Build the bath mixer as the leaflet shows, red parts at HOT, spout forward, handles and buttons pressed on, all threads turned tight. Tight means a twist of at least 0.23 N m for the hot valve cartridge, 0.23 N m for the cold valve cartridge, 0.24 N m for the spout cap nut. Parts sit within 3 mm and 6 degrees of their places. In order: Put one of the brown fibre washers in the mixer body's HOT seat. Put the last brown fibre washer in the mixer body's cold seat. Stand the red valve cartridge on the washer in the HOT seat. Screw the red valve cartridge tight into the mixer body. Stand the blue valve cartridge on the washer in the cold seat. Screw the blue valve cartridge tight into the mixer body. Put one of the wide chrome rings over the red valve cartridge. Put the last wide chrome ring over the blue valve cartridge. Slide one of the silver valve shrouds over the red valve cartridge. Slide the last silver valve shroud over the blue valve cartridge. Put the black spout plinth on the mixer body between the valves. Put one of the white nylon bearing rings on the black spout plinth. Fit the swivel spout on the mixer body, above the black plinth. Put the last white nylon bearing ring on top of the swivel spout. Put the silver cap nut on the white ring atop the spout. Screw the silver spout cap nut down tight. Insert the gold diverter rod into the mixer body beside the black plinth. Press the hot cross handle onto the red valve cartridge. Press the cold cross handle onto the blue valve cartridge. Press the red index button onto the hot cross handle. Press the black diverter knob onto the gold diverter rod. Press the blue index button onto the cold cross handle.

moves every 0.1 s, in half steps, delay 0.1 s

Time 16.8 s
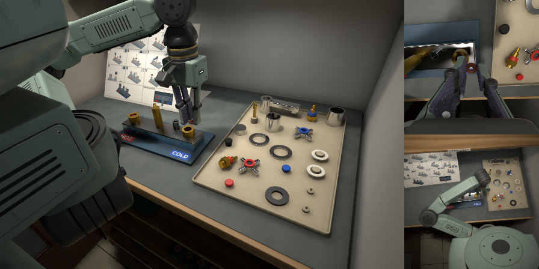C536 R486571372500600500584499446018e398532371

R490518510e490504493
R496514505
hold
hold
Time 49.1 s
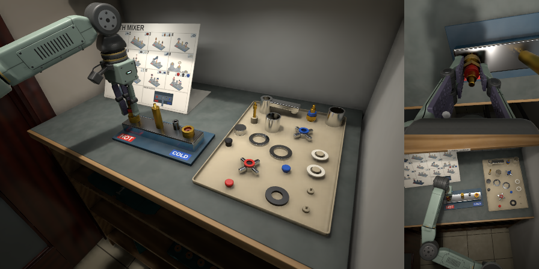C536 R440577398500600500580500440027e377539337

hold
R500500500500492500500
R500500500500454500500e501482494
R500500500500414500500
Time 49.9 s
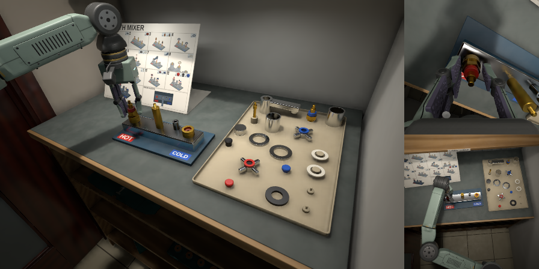C536 R440577398500600500598500518035e377533335

R500500500500390500500
R500500500500390500500
R500500500500392500500
R499500498500390500500
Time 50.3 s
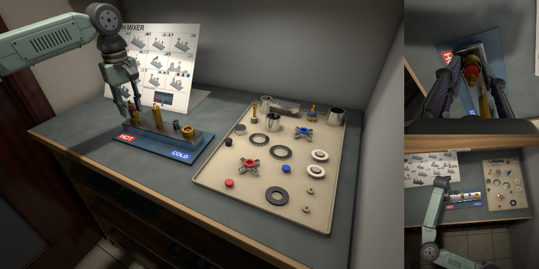C536 R440577398500600500555500583035e378529334

R500500500500390500500
R500500500500388500500e499498498
R500500500500388500500
R500500500500392500500e497504500
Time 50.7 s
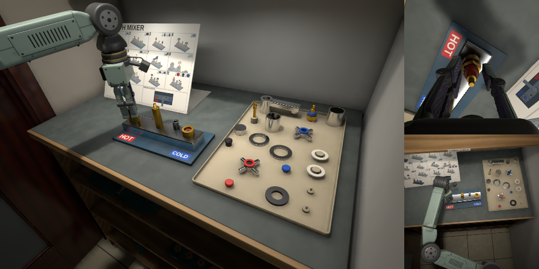C536 R440577398500600500477500597035e378526333

R500498500500392500500e498504501
R500500500500388500500
R500500500501390502500e500502500
R502500499501390502500
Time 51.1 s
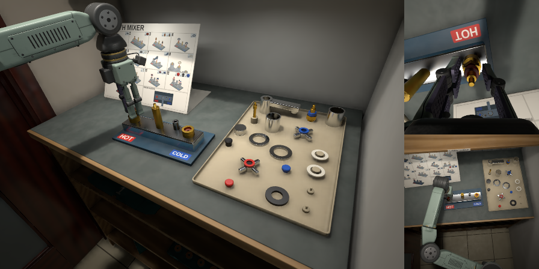C536 R440577398500600500414500552035e378526333

R502502499500390500500e500500500
R500498500500390500500e496508501
R500500500500390500500
R498500501500392500500e500502500
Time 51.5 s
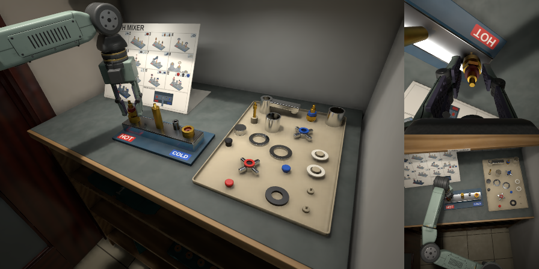C536 R440577398500600500403500474035e378527333

R500500500500390500500e498504501
R500500500500388500500
R500500500500392500500e498504501
R500500500500396500500
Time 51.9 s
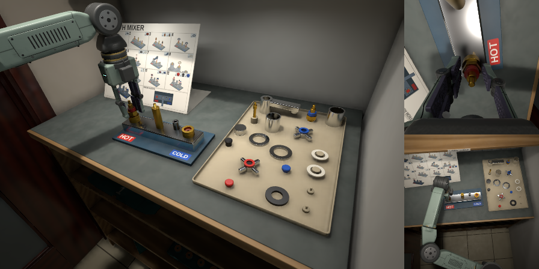C536 R440577398500600500452500412035e378527333

R500502500500436500500
R500498500500476500500e500500500
hold
hold
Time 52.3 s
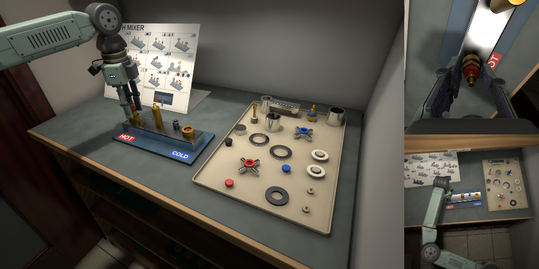C536 R440577398500600500489500401035e378527333

R500500500500502500482
hold
hold
hold
